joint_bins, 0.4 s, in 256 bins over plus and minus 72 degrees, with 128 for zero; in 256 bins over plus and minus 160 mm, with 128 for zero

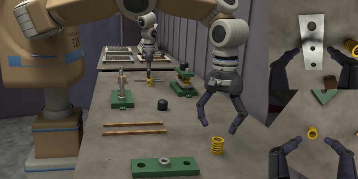R joints 111 28 -140 51 -68 38 -22, 500 -437 80, 0 0 -100, -69 72 0, 55, tips 0 -36 146, 0 35 147. L joints 109 31 -128 88 -62 16 -135, 443 308 23, 0 0 -100, -19 -98 0, 68, tips 0 43 146, 0 -42 146. Torso joints 482. Base. Camera 214 -995 360, 11 95 -30, 99 -11 0

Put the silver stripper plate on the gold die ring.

128 128 128 128 128 128 128 111 128 128 128 128 128 128 126 127 127 126 129 127 127 138 128 128 128 128 128 128 128 128 128 128
